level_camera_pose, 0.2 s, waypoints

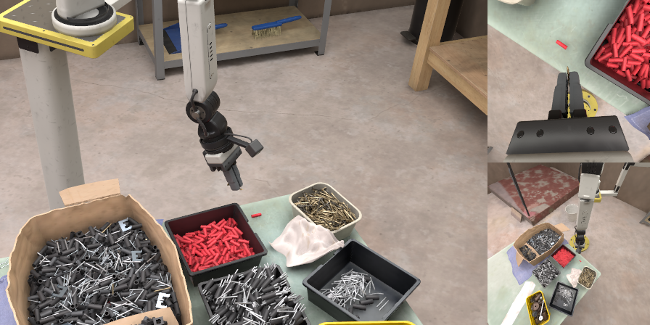R 24 899 1047, 38 91 -16, -49 5 -87, 3. Camera 986, 3 63 78, 100 -5 0
R506725512538591484451505413003

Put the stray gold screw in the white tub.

R509725512539591488450510414000
